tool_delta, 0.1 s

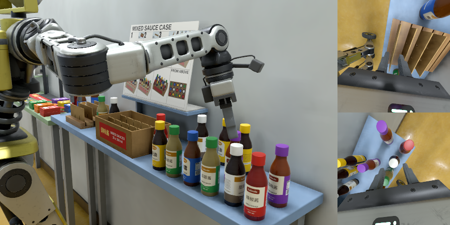R 147 203 696, 26 97 -3, -12 0 -99, 50. L -425 270 1413, 0 100 0, 78 0 62, 26. Base. Camera 390, 0 23 97, 100 0 0

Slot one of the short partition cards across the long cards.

R500500500 L500501521 B500500500
